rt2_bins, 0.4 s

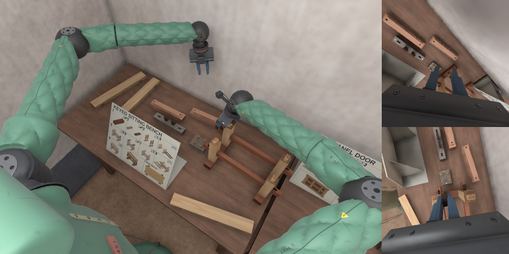R 750 122 309, -6 34 -94, 98 18 1, 12. L 891 359 362, 2 -16 -99, 67 -73 13, 29. Base. Camera 234 -222 1193, 38 40 -83, 71 -70 -1

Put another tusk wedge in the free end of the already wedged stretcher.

0 144 58 150 128 128 126 255 128 128 128 128 128 128 188 128 128 128
